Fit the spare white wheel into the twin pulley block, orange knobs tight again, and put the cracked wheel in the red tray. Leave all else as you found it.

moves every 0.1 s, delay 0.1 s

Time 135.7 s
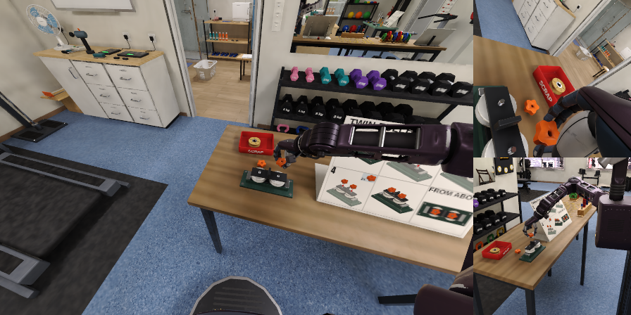C547 R537605339500600501459499591029t513518604i520559606m505560605r491536547l482535543e598539280

R495511487499495500500
R497509495t501510498i499495499m500495499
hold
R499500499
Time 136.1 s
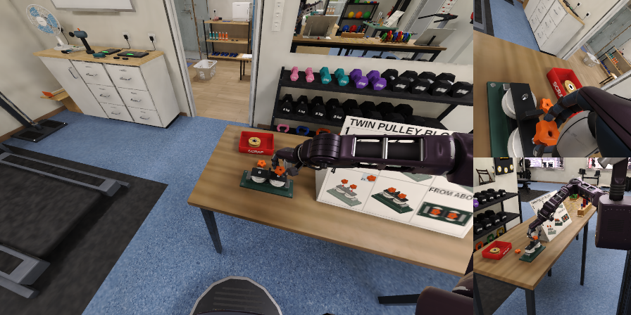C547 R536608335500600500455500589029t513518604i520559605m505560606r491536547l482535543e599541279

Ri499494499
hold
R499501500
R499503499
R499505499
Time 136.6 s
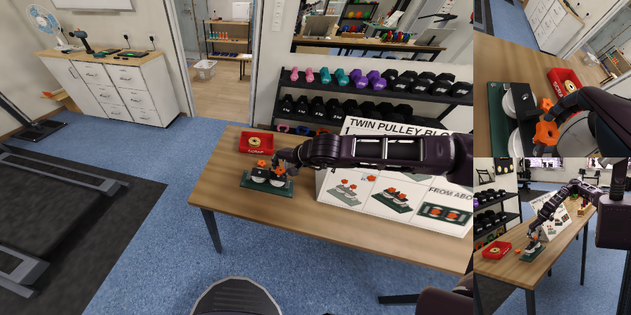C547 R536608335500600500455500590029t513518604i520559605m505560606r491536547l482535543e599541279

R499505499
R498504499500512499500
R498502499499533499500e490505513
R498500500500551500500
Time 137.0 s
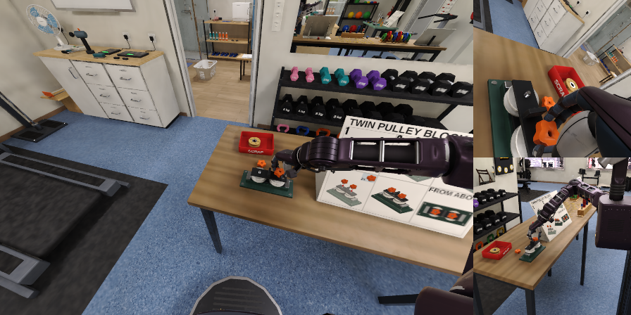C547 R536610335500600500465500594029t513518604i520559606m505560606r491536547l482535543e598543281

R498500500501558500500t500511498m501494498e469497531
R498500500500559500500t500513497i499493498e455481536
R499500500500559499500t501514496i499492498m500493497e442465536
R499500500500560498500t503515496e434459531
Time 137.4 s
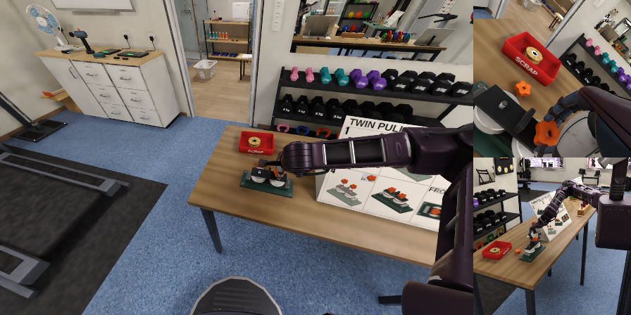C547 R536610335499600500541501591028t511518604i520558605m506560605r491536547l482535543e582537294

R500499500500560498500e432461523
R500499500500548499500t504515497e445472514
R500499500500528499500e467484506
R500499499500512500500
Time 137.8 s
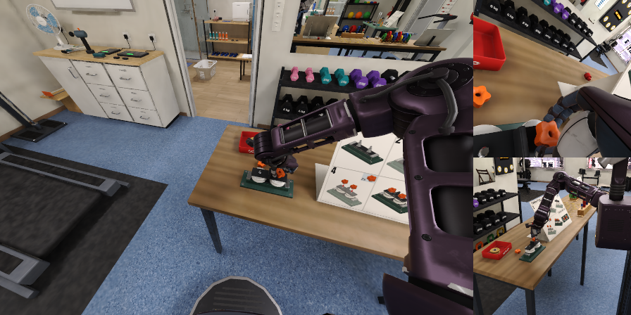C547 R537610335500600500591500541028t511518604i520558605m505560605r491536547l482535543e562526300

hold
Rt503513498i499494499m500494499
R499499500t503511498i499495499m500495499
hold
Rt502509498i499496499m500496499
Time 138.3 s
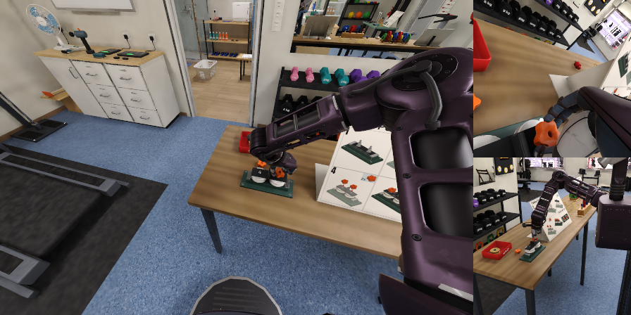C547 R536610336500600500593500536029t512518604i520558605m505560605r491536547l482535543e560525301

R502499504t501503500i500499500m500499500e498496499
R505499508500499500500t500499500i500501500m500501500e497495499
R507499510500498499500t501498500i500504500m500504500e498495498
R509501510500498499500t501498500i500507500m500506500e498497499
R509501509500498500500t502498500i500509500m500508500r500500503l500500501
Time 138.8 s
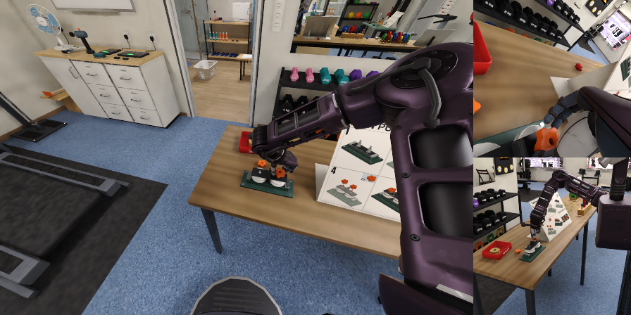C547 R538610338500600500592500538039t511509605i520560605m505561605r491536547l482535543e560524300

R509500508500498500500r500499503l501498505
R508500506500498500500t501505500r500498506l500499503
R507500505500498500500t500509500r500499503l501498503
R507500504500498500500t499511500r500501503l501499502
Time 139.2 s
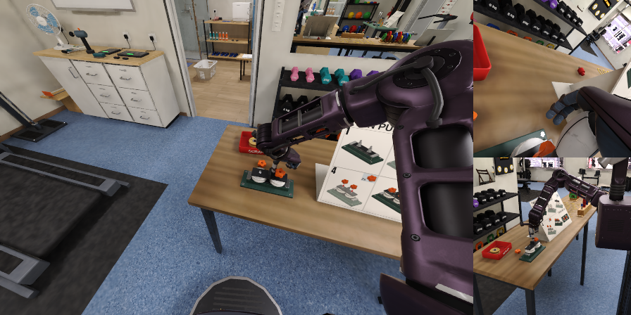C547 R541610341500600500591500540054t515502604i520568605m505568605r491534552l482533546e561524300

R508500502500498499500t498512499r500500502l501499502
R508500500500498499500t496512499
R508500499500497500500t495510499l500500501
R507500497t493507499r500500501l500500501
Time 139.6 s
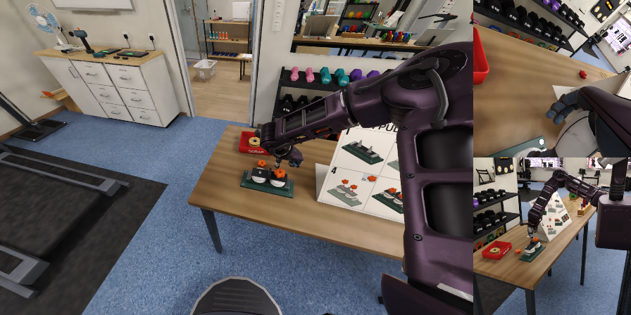C547 R543610343500600500590500543044t517511604i520568605m505568605r491534554l482532549e563524299

R506500496500498500500r500500501
R505500495500497500500t492500500
R504500494t493497501l500501501e510501497
R503500493500497500500t494494501e509502497
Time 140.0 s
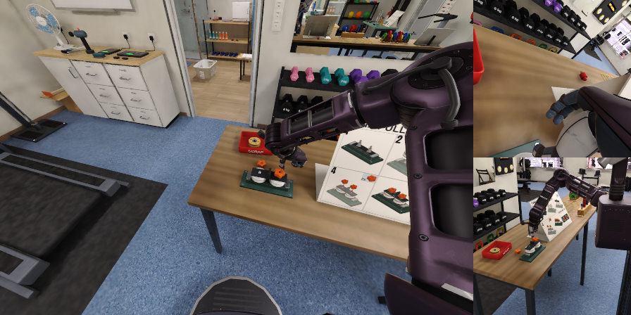C547 R546610342500600500589500546037t513519603i520568605m505568605r491534555l482532549e566523298

R502500492t496492501
R500500492500498499500t498491501
R499500492500498499500t498490500
R497500492500497500500t499489500
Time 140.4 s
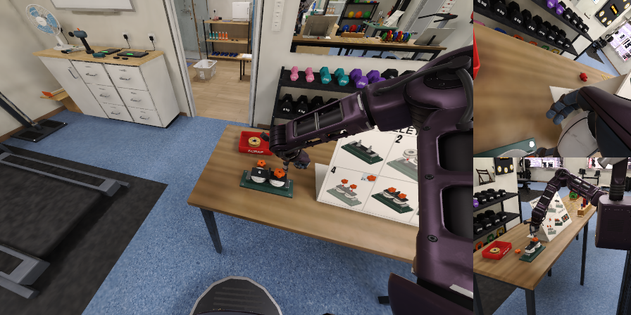C547 R547610340500600500588500548039t509516604i520568605m505568605r491534555l482533550e567523297

R496500492t500488500
R494500493500498500500t502488500
R493500494500498500500t504488500
R491500495500497500500t505489500
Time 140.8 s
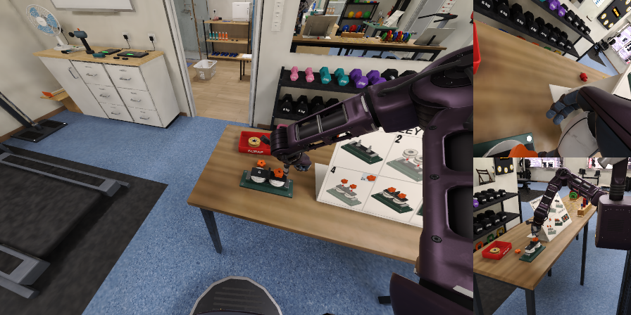C547 R547610337500600500586500550044t507512604i520568605m505568605r491534555l482533550e568522296

R491500496t507490500
R490500497500498500500t508492500
R490499498500498500500t509494500
R490499500500498500500t509497500
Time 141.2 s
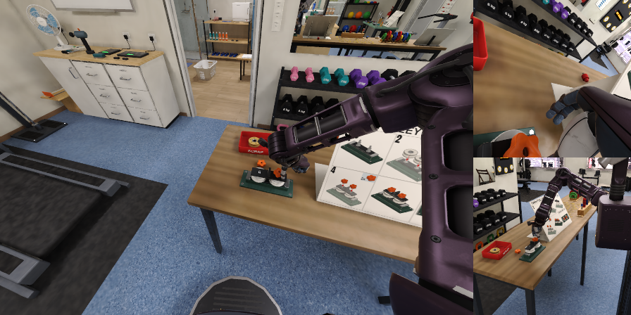C547 R544610336500600500585500553052t508504604i520568605m505568605r491534555l482533550e567522297

R491499502501498500500t509500500
R492500503t508503501
R492500504500498500500t508505501
R493500505t508506501
